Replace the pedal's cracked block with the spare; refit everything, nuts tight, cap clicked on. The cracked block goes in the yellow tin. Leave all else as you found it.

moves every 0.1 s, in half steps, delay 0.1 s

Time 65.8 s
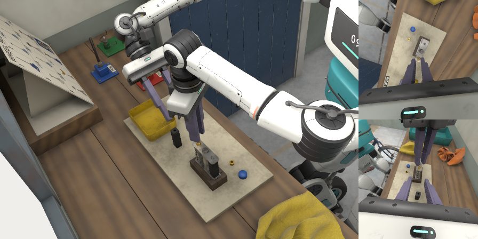C547 R472680422543562435417500445040e508633503 L484681404501600501456501410017e541629358

hold
L499516498498500501500
L499532498
L500534500
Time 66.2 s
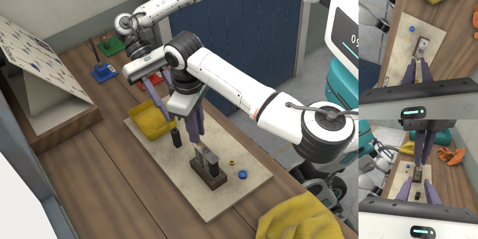C547 R472680422543562434417500445040e508633503 L484684404500600500456500410017e541630357

L500526500
L500516500
hold
hold
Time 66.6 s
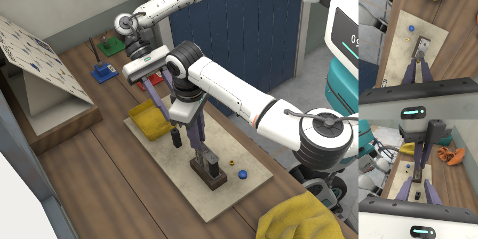C547 R472680422543562434417500445040e508633503 L484688404500600500456500410017e541633356

hold
L500498500500498500483
hold
L500500500500500500500
hold
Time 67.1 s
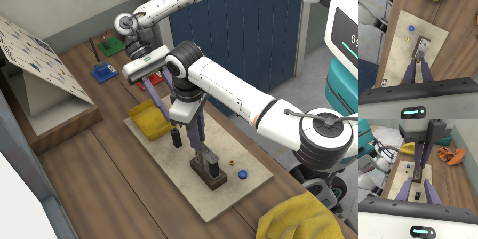C547 R472680422543562434417500445040e508633503 L484688404500600500457500410017e541633356

hold
hold
L500500500500476500500
L500500500500434500500
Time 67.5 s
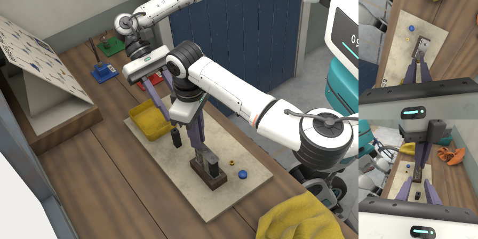C547 R472680422543562434417500445040e508633503 L484688404500600500459500409013e541633356

L500500500500404500500
L500500500500394500500
L500500500500392500500
L500500500500392500500
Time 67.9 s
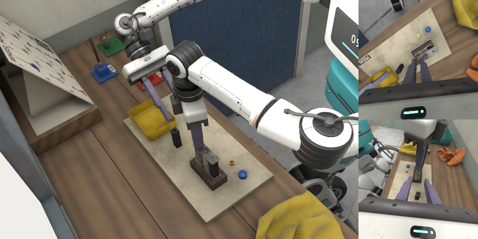C547 R472680422543562434417500445040e508633503 L484688404500600500528500404013e541633356

L500500500500394500500
L500500500500394500500
L500500500500392500500
L500500500500392500500
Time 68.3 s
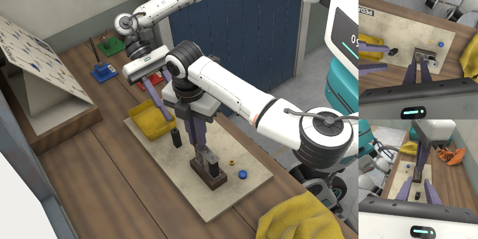C547 R472680422543562434417500445040e508633503 L484688404500600500588500453013e541633357

L500500500500392500500
L500500500500392500500
L500500500500394500500e498508501
L500500500500394500500
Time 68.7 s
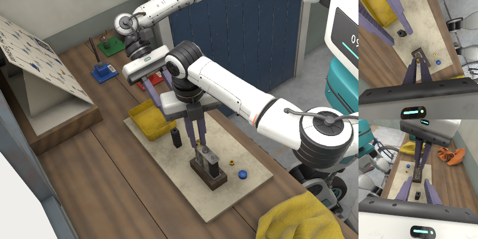C547 R472680422543562434417500445040e508633503 L484688404500600500598500522013e541632356

L500500500500392500500
L500500500500392500500
L500500500500392500500
L500500500500394500500
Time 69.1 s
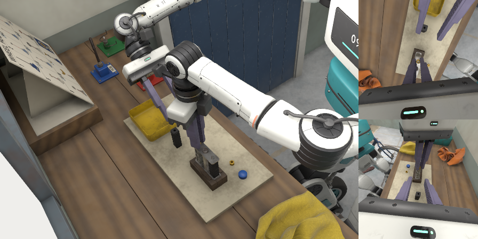C547 R472680422543562434417500445040e508633503 L484688404500600500543500590013e541633356

L500500500500394500500
L500500500500392500500
L500500500500392500500
L500500500500394500500
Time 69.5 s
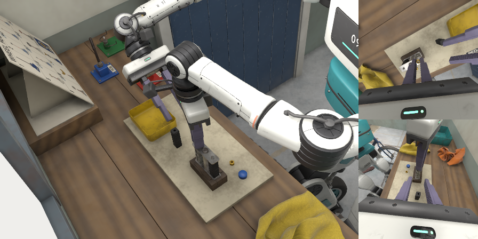C547 R472680422543562434417500445040e508633503 L484688404500600500465500594013e541633356

L500500500500394500500
L500500500500392500500
L500500500500392500500
L500500500500392500500
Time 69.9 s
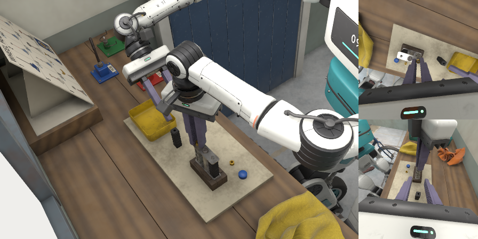C547 R472680422543562434417500445040e508633503 L484688404500600500408500539013e541633356

L500500500500416500500
L500500500500460500500
L500500500500490500500
hold
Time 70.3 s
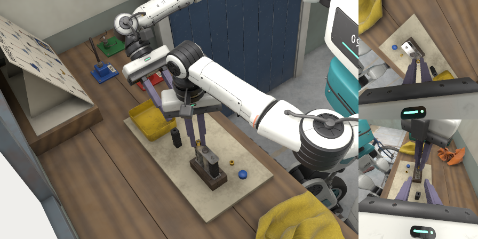C547 R472680422543562434417500445040e508633503 L484688404500600500400500492013e541633356

hold
L500500500500500500510
L500500500500500500504
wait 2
L500496500
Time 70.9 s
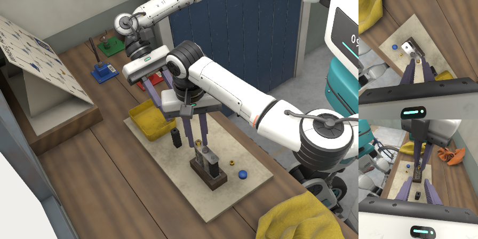C547 R472680422543562434417500445040e508633503 L484688404500600500400500492023e541633356

L500488500
L500486500500524500500
L501494502500568500500
L501500502500598500500
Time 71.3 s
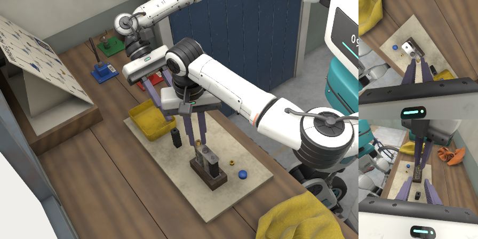C547 R472680422543562434417500445040e508633503 L484686404500600500400500499017e541632356

L500502500500606500500
L500500500500606500500
L500500500500606500500
L500500500500608500500
